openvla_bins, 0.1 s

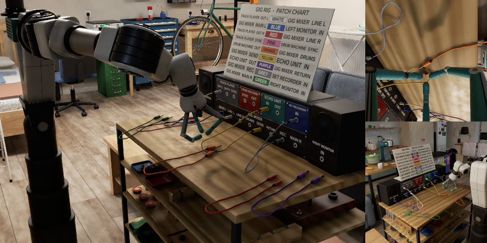R 76 61 1430, 27 76 59, -93 5 36, 16, tips 0 -15 167, 12 7 167, -13 7 167. Base. Camera 569, -2 -95 -31

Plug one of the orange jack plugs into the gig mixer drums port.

128 128 128 128 128 128 24 128 128 128 128 128 128 128 128 128 128 128 128
